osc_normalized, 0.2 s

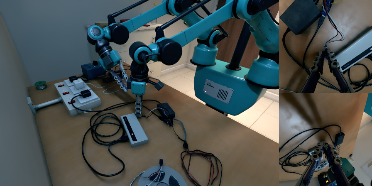R 676 -160 104, -22 58 -78, -67 49 56, 15. L 681 -65 23, 0 0 -100, 72 70 0, 12. Camera 989 329 429, -52 -67 -53, -79 61 1

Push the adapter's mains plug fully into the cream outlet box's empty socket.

[0.000, 0.000, 0.000, 0.000, 0.000, 0.000, 0.74, 0.000, -0.001, 0.002, 0.000, 0.000, 0.000, 1.00]
